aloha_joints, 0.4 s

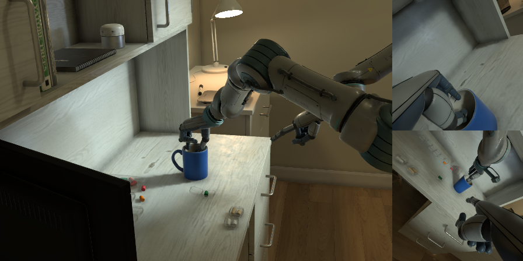R joints 125 26 51 113 61 42 -138, 514 17 869, 10 -12 -99, 73 69 -1, 0, tips 25 79 94, 27 140 92, 5 29 74, -8 26 69, -19 28 65. L joints 115 21 29 70 -92 -47 106, 740 267 843, 16 9 -98, -86 -49 -18, 6, tips 15 -30 122, 15 -66 123, 6 -36 86, -8 -31 79, -18 -32 70. Torso joints 732. Camera -447 855 1390, 84 -42 -35, -46 -89 -3
[2.003, 0.371, 0.513, 1.218, -1.602, -0.827, 1.843, 0.07, 0.015, -0.030, 0.122, 0.015, -0.066, 0.123, 0.006, -0.036, 0.086, -0.008, -0.031, 0.079, -0.018, -0.032, 0.070, 2.176, 0.449, 0.883, 1.981, 1.069, 0.726, -2.404, 0.00, 0.025, 0.079, 0.094, 0.027, 0.140, 0.092, 0.005, 0.029, 0.074, -0.008, 0.026, 0.069, -0.019, 0.028, 0.065, 0.732]

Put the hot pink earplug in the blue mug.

[2.140, 0.429, 0.532, 1.338, -1.550, -0.907, 1.815, 0.07, 0.015, -0.030, 0.122, 0.015, -0.066, 0.123, 0.006, -0.036, 0.086, -0.008, -0.031, 0.078, -0.018, -0.033, 0.070, 2.176, 0.449, 0.883, 1.983, 1.066, 0.727, -2.401, 0.00, 0.026, 0.078, 0.094, 0.027, 0.140, 0.092, 0.005, 0.029, 0.075, -0.008, 0.026, 0.069, -0.018, 0.029, 0.065, 0.732]
